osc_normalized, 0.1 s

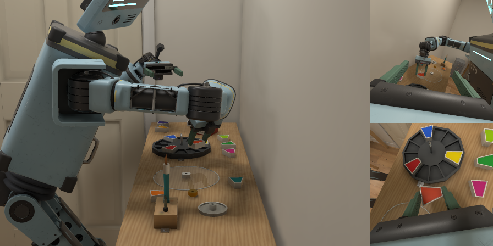R 458 10 83, -16 50 -85, 95 30 0, 51. L 395 250 288, 14 -99 -7, -99 -14 3, 110. Base. Camera -11 -1709 621, 23 94 -26, 97 -24 0

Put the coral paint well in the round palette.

[-0.042, 0.072, -0.004, 0.001, -0.011, 0.258, 0.31, 0.000, 0.000, 0.000, 0.000, 0.000, 0.000, -1.00, 0.000, 0.000, 0.000]
